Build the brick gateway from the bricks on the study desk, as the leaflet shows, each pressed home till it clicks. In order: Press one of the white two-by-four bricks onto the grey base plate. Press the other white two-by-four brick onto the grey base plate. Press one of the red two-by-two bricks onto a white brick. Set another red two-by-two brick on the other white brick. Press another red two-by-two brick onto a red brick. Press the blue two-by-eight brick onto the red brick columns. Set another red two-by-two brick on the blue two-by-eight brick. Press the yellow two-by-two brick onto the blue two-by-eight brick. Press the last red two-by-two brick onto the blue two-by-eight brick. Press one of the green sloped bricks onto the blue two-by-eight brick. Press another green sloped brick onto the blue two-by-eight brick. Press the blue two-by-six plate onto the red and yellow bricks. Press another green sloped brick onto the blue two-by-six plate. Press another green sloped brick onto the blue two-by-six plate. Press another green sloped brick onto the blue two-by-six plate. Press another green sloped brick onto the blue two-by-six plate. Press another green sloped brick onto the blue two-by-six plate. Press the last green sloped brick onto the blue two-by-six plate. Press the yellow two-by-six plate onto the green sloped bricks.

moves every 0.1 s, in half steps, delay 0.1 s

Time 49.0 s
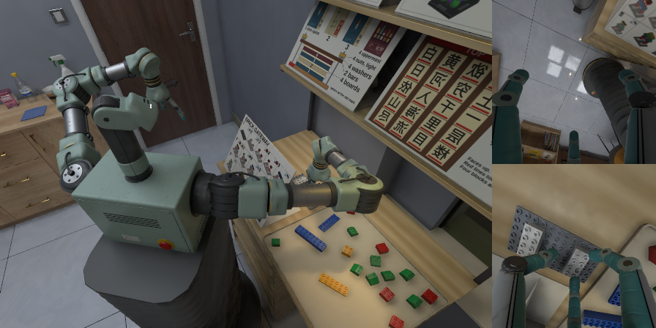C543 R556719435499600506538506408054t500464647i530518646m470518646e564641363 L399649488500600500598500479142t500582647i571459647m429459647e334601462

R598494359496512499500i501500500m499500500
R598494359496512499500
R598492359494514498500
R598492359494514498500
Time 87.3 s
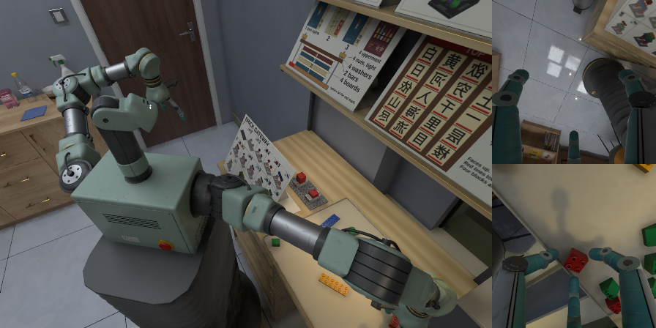C543 R590726308500600500564500577054t500465646i531517647m469518647e542614301 L399649488500600500598500479142t500582647i571459647m429459647e335601462

hold
hold
hold
Rm499499500
hold
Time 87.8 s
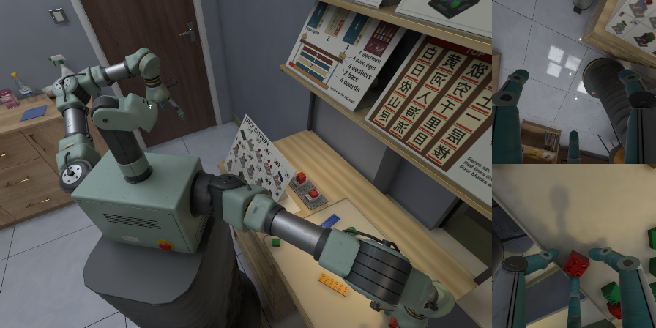C543 R590728308500600500564500577054t500465646i531517647m470518647e543616302 L399649488500600500598500479142t500582647i571459647m429459647e335601462

Rt500508500i492496500m507495500
Rt500511500i489494500m510493500
Rt500511500i489494500m511493500
Rt500512500i489494499m511493499
Rt500502499i496498498m504498498
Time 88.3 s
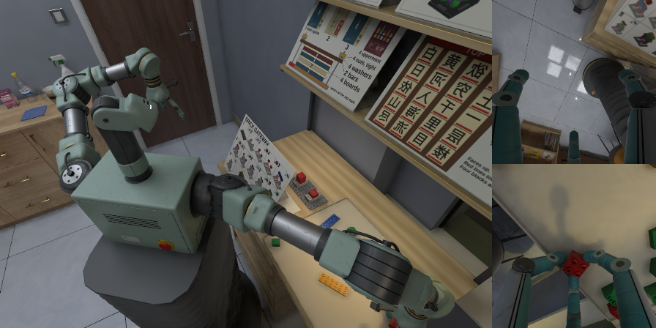C543 R590728308500600500564500577034t500476646i522512647m478512647e543616302 L399649488500600500598500479142t500582647i571459647m429459647e335601462

Rt500505496i487494493m513494493
Rt500513492i476488486m524488486
Rt500520489i470485480m530485480
R498484499t500518491i470486482m530486482
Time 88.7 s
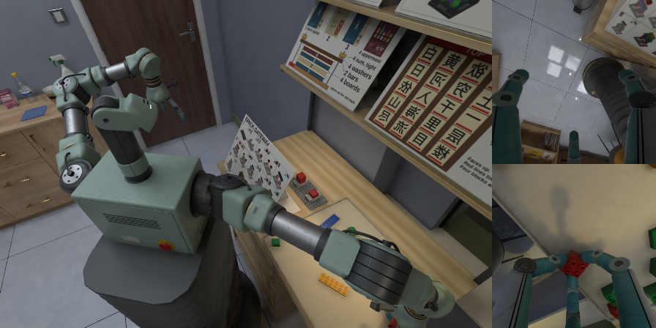C543 R590728308500600500564500577028t500480644i521509646m479509646e543616302 L399649488500600500598500479142t500582647i571459647m429459647e335601462

R498464499
R495446509
R486438529500496500500
R477444564500490500500e497446516
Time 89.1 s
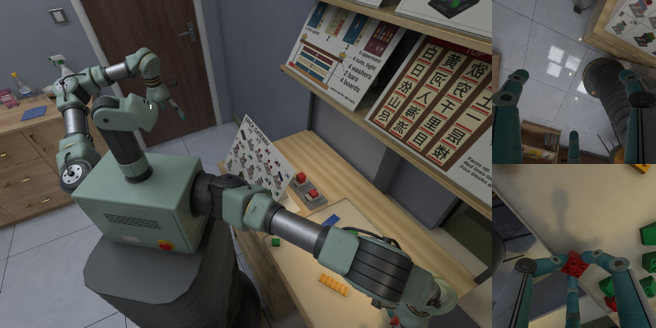C543 R590723309500600500564500577027t500481644i521509646m479509646e542613301 L399649488500600500598500479142t500582647i571459647m429459647e335601462

R467460603500482500500e509448532
R459474632500474500500e521458547
R454484649500466500500e530464558
R452488655500462500500e534474564
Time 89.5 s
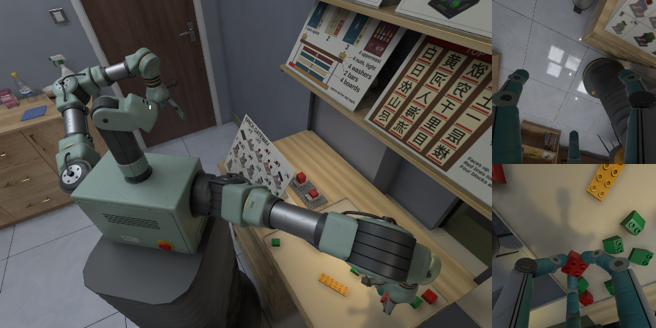C543 R585716325500600500556500583027t500481644i521509646m479509646e543604305 L399649488500600500598500479142t500582647i571459647m429459647e335601462

R450488656502458501500e536484564
R448488654502454501500e535492562
R448486654502452501500i470488482m530488482e537506562
R450486654500450500500e539518563
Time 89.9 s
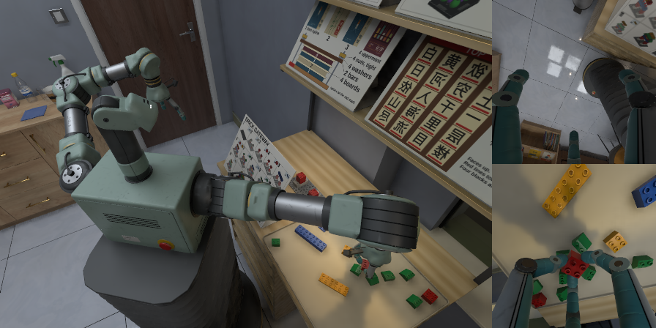C543 R578715351500600500535500594027t500481644i521509645m479509646e548600316 L399649488500600500598500479142t500582647i571459647m429459647e335601462

R450486654500448500500e540532564
R450488654500448500500
R451488652502448501500
R451486652502450501500
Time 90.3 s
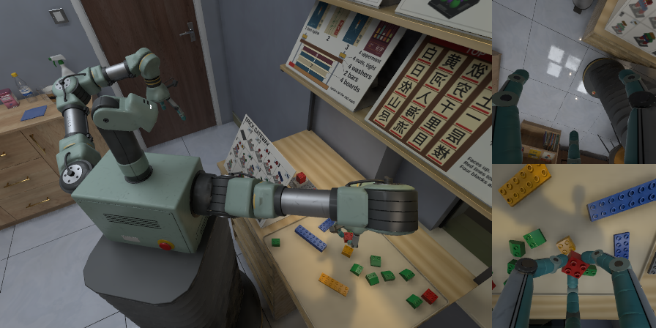C543 R570713376500600499506501600026t500481644i520509645m479509646e555604326 L399649488500600500598500479142t500582647i571459647m429459647e335601462

R451486652502452501500
R450486654500454500500
R452486655500456500500
R453486651500460500500
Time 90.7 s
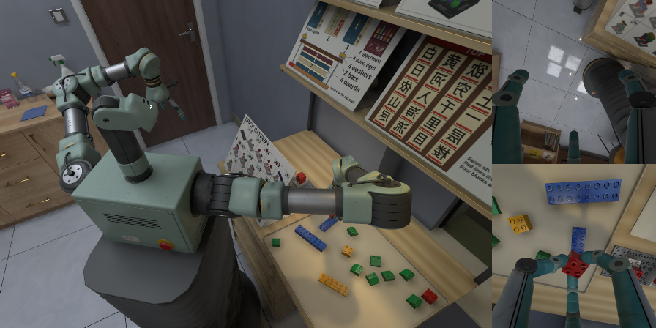C543 R562711401500600499479501598026t500482644i520509645m479509646e561617337 L399649488500600500598500479142t500582647i571459647m429459647e335601462

R453486645502466501500
R456492629502474501500t500515492m531488481e500632609
R462500610502482501500e493600605
R470514579501488498500e490570583
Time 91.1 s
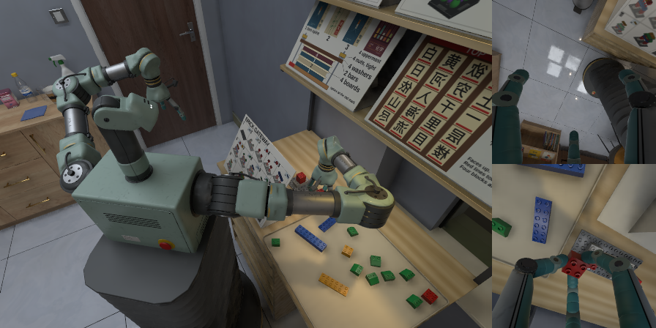C543 R556710424499600500461500592026t500482644i521509645m479509646e564640353 L399649488500600500598500479142t500582647i571459647m429459647e335601462

R481528546
R489530520
R497522503
hold
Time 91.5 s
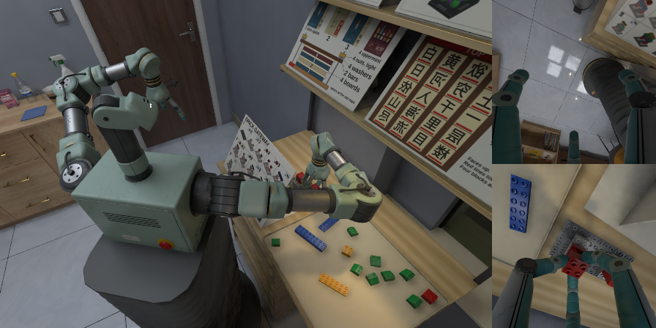C543 R553714433500600500457500590026t500482644i521509645m479509646e563649363 L399649488500600500598500479142t500582647i571459647m429459647e334601462

Rt500515493i469488482m531489481
hold
hold
R496502499506500502500
R494504498511500506500
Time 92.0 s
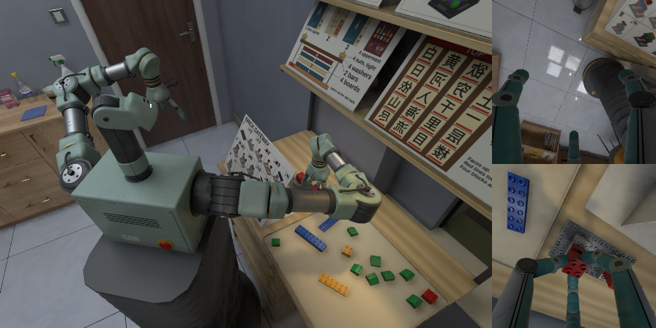C543 R553715433500600500457500590026t500482644i521510646m480510646e563650363 L399649488500600500598500479142t500582647i571459647m429459647e334601462

R497506497511500506500
R497504497i468489481m532488481
hold
R498502499
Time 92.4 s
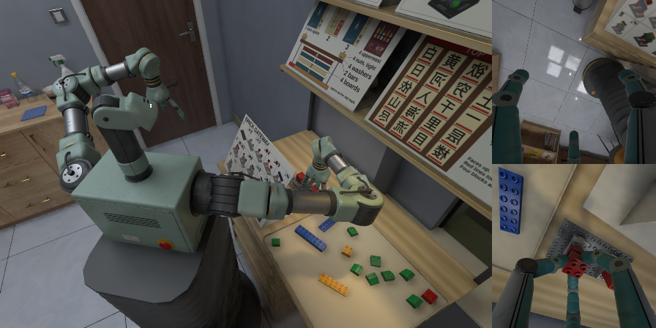C543 R553717433498600505457495590026t500482644i521510646m480510646e563649360 L399649488500600500598500479142t500582647i571459647m429459647e334601462

R498502499
hold
R499504497
hold
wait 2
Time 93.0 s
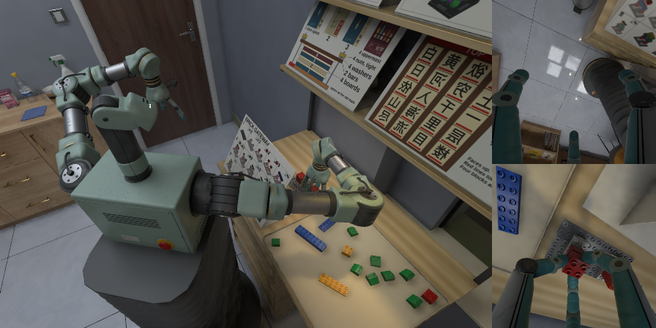C543 R553717433497600505457494590026t500482644i521510646m480510646e563649360 L399649488500600500598500479142t500582647i571459647m429459647e335601462

R499498497
R499492497t500513493m532489480
R499492497501498498500
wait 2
R497498497
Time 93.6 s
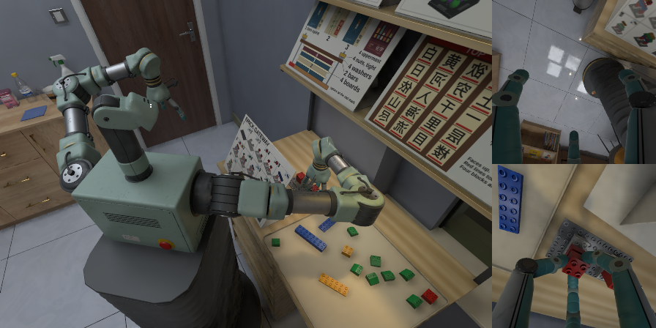C543 R553716433498600505456494590026t500482644i521510646m480510646e563649360 L399649488500600500598500479142t500582647i571459647m429459647e335601462

R497500497
R499502497
R499502497t500513494i467489480m533489480
R499502497
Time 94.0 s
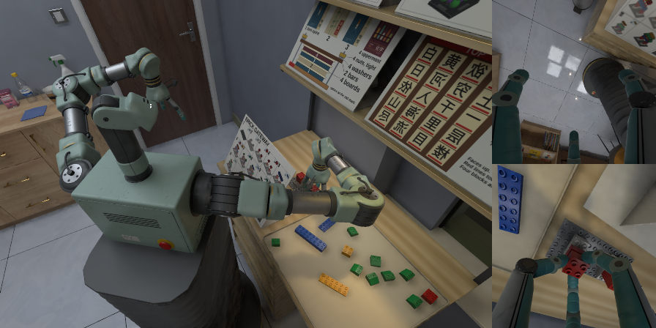C543 R553717432498600506456494590026t500482644i521510646m480510646e563649360 L399649488500600500598500479142t500582647i571459647m429459647e334601462

hold
Ri468489481m532489481
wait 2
R496506499t500512494i467489480m533489480
R496512499
R496518499
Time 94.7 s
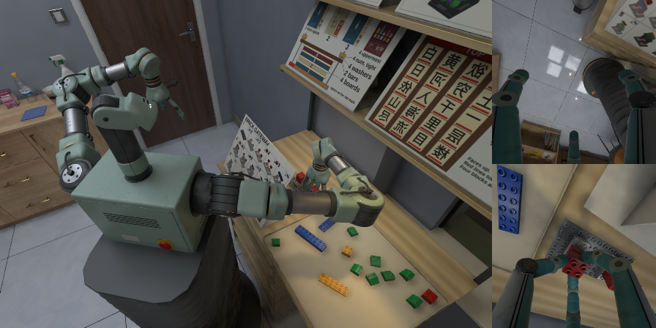C543 R553717432498600506456494590026t500482644i520510646m480510646e563649360 L399649488500600500598500479142t500582647i571459647m429459647e334601462

R499520497
R499518497
R499514497i468490481
R499506497m532490481
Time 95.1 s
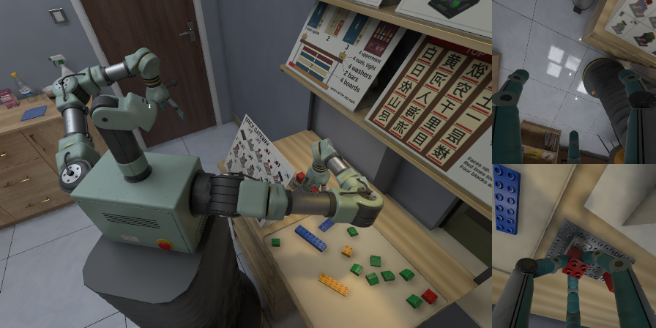C543 R553718433498600506456494590026t500482644i520510645m480510646e563649360 L399649488500600500598500479142t500582647i571459647m429459647e335601462

R499500497
R499498497
hold
hold
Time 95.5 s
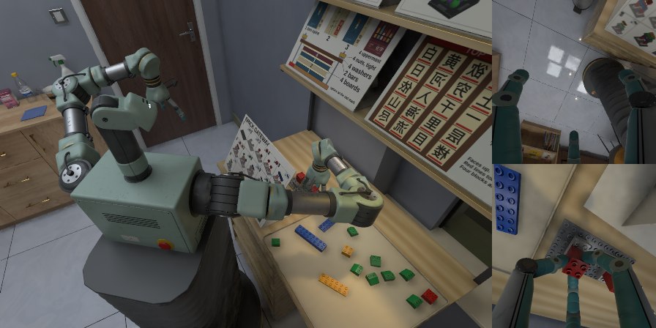C543 R553718433498600506456494590026t500482644i520510645m480510646e563649360 L399650488500600500598500479142t500582647i571459647m429459647e335601462

hold
Rt500506497i483494492m517494492
R497498497t500499500i499500500m501500500
Rt500499500i501501500m499501500
R497494497t500498500i502501500m498501500
R497474497t500497500i502501500m498501500
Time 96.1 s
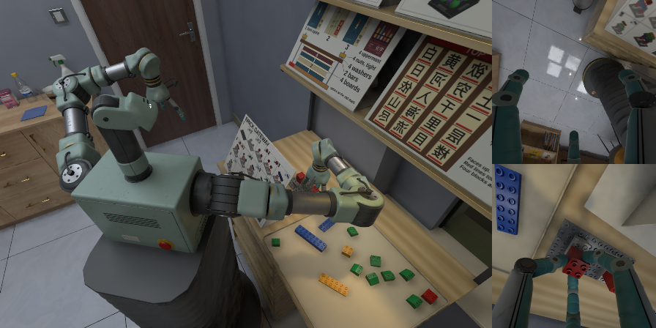C543 R553718432498600506456494590030t500481644i522511646m477511646e563649360 L399649488500600500598500479142t500582647i571459647m429459647e334601462

R496454492500496500500t500490501i506504500m494504500
R490450467500480500500t500485502i510507500m490507500
R482466438501458498500t500487502m492507500
R475488408501426498500t500492501
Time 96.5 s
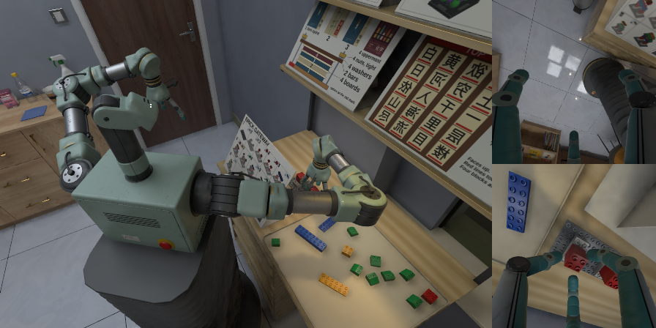C543 R552712430498600505452494587050t500468645i529516646m470516646e564646358 L399649488500600500598500479142t500582647i571459647m429459647e334601462

R471502394501400496500t500496501i502502501
R472510392501382498500
R472510397499374496500
R473510401499372496500
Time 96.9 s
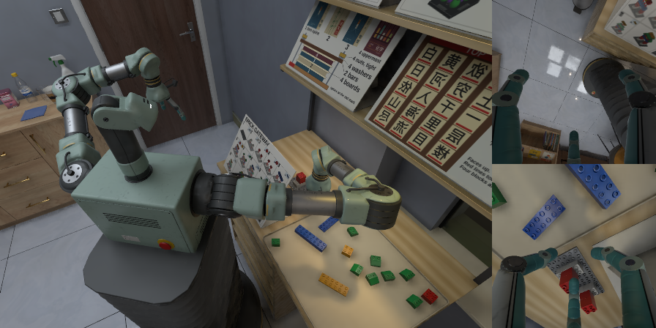C543 R548713414497600505413495549060t500463646i533519647m467519646e564632347 L399649488500600500598500479142t500582647i571459647m429459647e334601462

R471510402499370496500
R472512398497370495500
R471512396497372495500
R471512394497386495500
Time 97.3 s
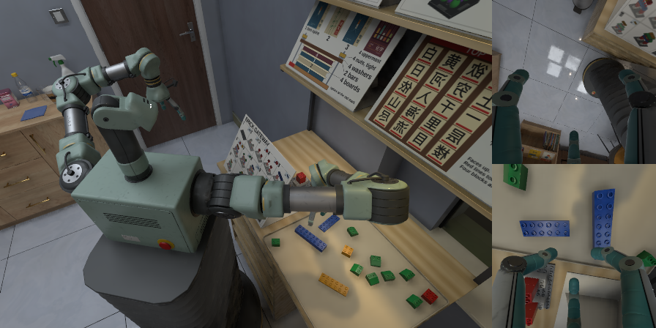C543 R544715398498600502402498479060t500463647i533519647m467519646e562619341 L399649488500600500598500479142t500582647i571459647m429459647e334601462

R471514400497404495500
R478522424499436497500
R484528453498464499500
R493522477
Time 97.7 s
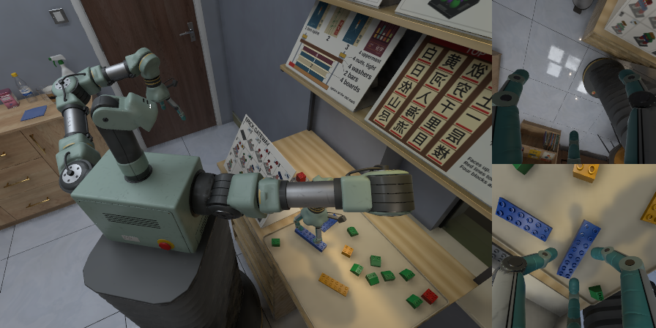C543 R540719383500600501425500434060t500463647i533519647m467519646e560609339 L399649488500600500598500479142t500582647i571459647m429459647e334601462

R495514490
hold
hold
hold
